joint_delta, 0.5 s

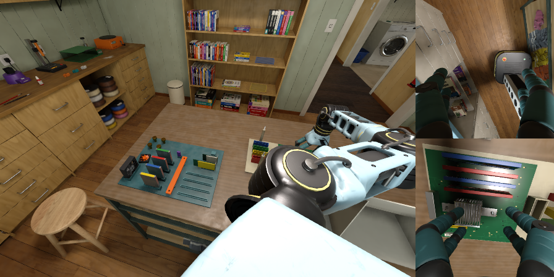R joints 99 134 -112 67 -89 73 87, -5 -727 99, 0 1 -100, 89 45 1, 63, tips 19 -39 130, 19 40 131, -19 40 131, -19 -40 131. L joints 99 104 -96 139 -90 93 -55, 298 357 232, 0 0 -100, 0 -100 0, 112, tips 19 66 131, 19 -66 131, -19 -66 131, -19 66 131. Torso joints 756. Base. Head -55 44. Camera 96 -68 660, 41 -59 -70, -82 -57 0

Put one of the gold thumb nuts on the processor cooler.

R453514587817481575469475t500513500i500486500m500486500r500515500 L498500497500497496499500 T502 B500500500
